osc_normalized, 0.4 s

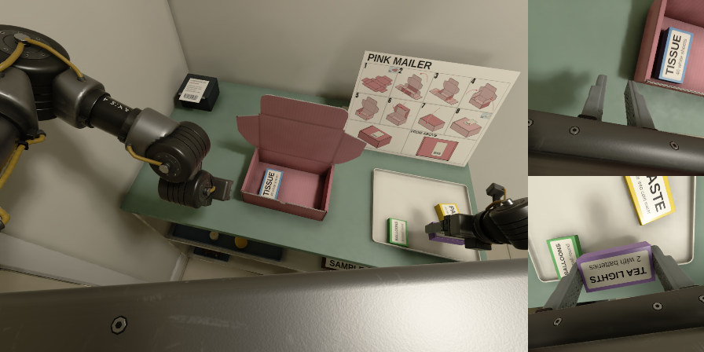R 283 -490 92, 22 -5 -97, -22 -97 0, 81. L 436 96 131, 46 -15 -88, -31 -95 0, 24. Base. Camera 115 -5 731, 49 -3 -87, -6 -100 0

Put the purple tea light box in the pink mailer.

[0.193, 0.513, 0.038, 0.002, -0.005, -0.045, -0.45, 0.000, 0.000, 0.000, 0.000, 0.000, 0.000, 0.56, 0.000, 0.000, 0.000]
